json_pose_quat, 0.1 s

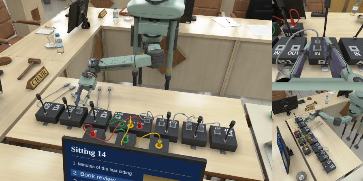R 873 -281 88, 94 0 -33, 0 -100 1, 32. Base. Camera 1696 160 827, -79 -14 -60, -19 98 1
{"arm": {"position": [0.873, -0.281, 0.088], "rotation": [0.002, 0.816, 0.004, 0.577], "gripper": 0.032}, "base": [0.000, 0.000, 0.000]}

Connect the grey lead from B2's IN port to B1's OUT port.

{"arm": {"position": [0.842, -0.285, 0.104], "rotation": [-0.012, 0.835, 0.022, 0.549]}}
